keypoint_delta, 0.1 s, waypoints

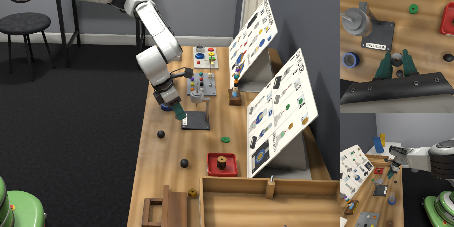R 42 758 1139, 42 90 12, 29 0 -96, 27. Base. Camera 1652, 1 56 83, 100 -1 0

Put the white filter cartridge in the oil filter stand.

R524433531492500505499500521 B500500499
